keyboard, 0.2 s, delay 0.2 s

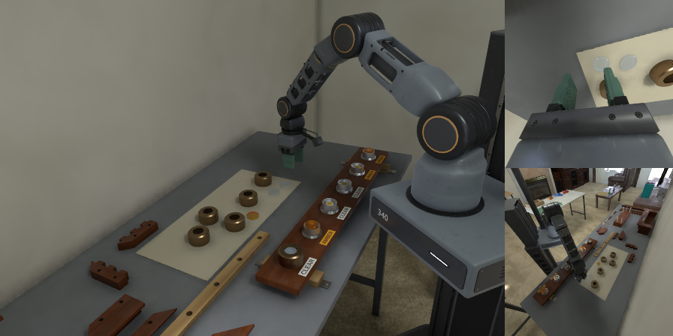R 97 584 1201, 0 100 -1, -57 0 -82, 47. Base. Camera 1474, -3 45 89, 100 6 0

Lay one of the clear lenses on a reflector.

> a4 f9 s1
